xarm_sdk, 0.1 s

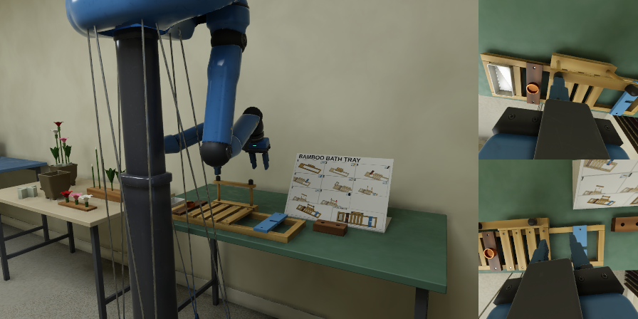R 345 -179 1044, 34 4 -94, 14 -99 0, 44. L 389 79 984, 0 0 -100, 3 -100 0, 0. Base. Camera -854 -849 1306, 83 54 -17, 54 -84 -2
right.set_servo_cartesian([345.1, -178.6, 1044.3, 179.8, -20.2, 7.9])
right.set_gripper_position(395)
left.set_servo_cartesian([388.7, 79.2, 983.6, 180.0, -0.3, 1.5])
left.set_gripper_position(0)
base.move(0.0, 0.0, 0.0)

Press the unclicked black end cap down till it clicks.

right.set_servo_cartesian([345.6, -178.6, 1043.8, 179.8, -20.1, 7.9])
left.set_servo_cartesian([388.8, 79.2, 983.3, 180.0, -0.2, 1.5])
left.set_gripper_position(326)
base.move(0.1, 0.0, 0.0)
